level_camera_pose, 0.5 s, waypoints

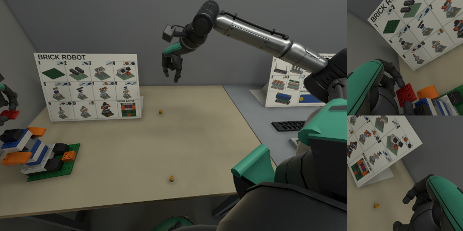R 3 244 467, 0 100 0, -64 0 77, 22, tips 15 21 124, 15 73 125, 7 44 74, -10 40 66, -22 39 60. L -443 279 262, -13 99 -3, 30 1 -95, 16, tips 18 -25 107, 18 -67 108, 6 -45 63, -10 -42 56, -22 -42 51. Base. Head -34 40. Camera 489, 3 69 72, 100 -5 0
R501561367500600500436500577022t500500500i500500500m500500500r500500500l500500500 L389570315487599497530501405016t500500500i500500500m500500500r500500500l500500500 B500500500 E500500

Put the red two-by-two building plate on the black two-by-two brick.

Ri500499500r500500499l500500499 L390575309487599497522500402001t500491497i502511495m500501500 E501500
